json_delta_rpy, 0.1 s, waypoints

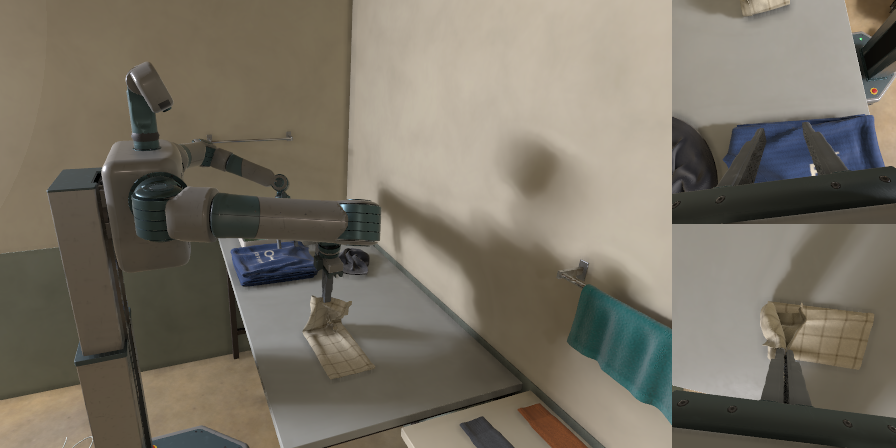R 534 -40 164, 0 12 -99, 1 -99 -12, 3. L 528 415 161, 0 -38 -93, -100 -1 0, 59. Base. Camera 100 -1212 900, 34 87 -36, 93 -36 2

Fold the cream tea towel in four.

{"right": {"position": {"x": 0.3, "y": -41.4, "z": -15.4}, "rotation": {"roll": 2.1, "pitch": 0.0, "yaw": 0.0}, "grip": 0.00}, "left": {"position": {"x": 0.2, "y": -0.8, "z": -0.4}}, "base": {"forward": 0.4, "left": 0.0, "turn_left": 0.0}}
